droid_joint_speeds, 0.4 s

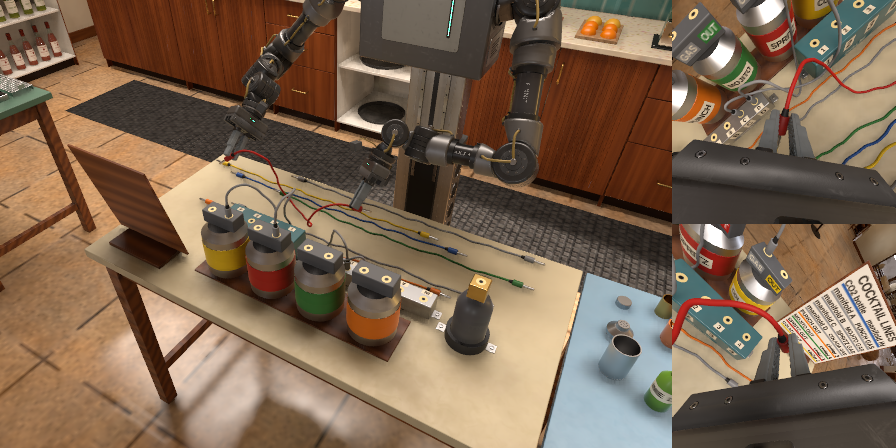R joints -7 44 -7 125 -23 -53 -2, 502 -369 241, 81 1 -59, 53 -46 72, 14. L joints 37 16 -93 111 19 -83 20, 434 -17 159, 61 -21 -76, -70 -59 -39, 14. Torso joints 925. Base. Camera 1361 451 935, -67 -38 -63, -50 87 0

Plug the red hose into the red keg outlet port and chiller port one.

[0.67, -0.16, -0.27, -0.13, -0.68, 0.08, 1.14, 1.00, 0.24, -0.27, -0.37, -0.33, 0.48, 0.30, 0.28, 1.00, -0.001, 0.000, 0.000, 0.000]
